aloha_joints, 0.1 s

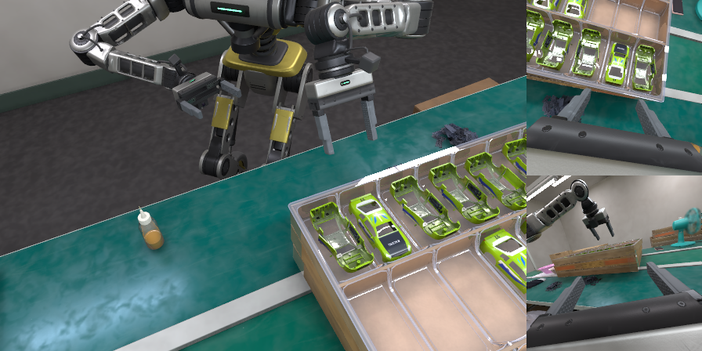R joints 72 37 -99 126 -48 -31 -66, 388 85 165, 44 89 11, 89 -45 1, 110. L joints 120 63 -100 92 72 -95 -112, 516 437 252, 40 38 -84, 69 -72 0, 80. Torso joints 263. Camera 1073 517 754, -62 -29 -73, -37 93 -6
[2.088, 1.093, -1.737, 1.597, 1.261, -1.659, -1.963, 0.73, 1.252, 0.646, -1.723, 2.202, -0.836, -0.542, -1.149, 1.00, 0.263]

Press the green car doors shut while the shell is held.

done
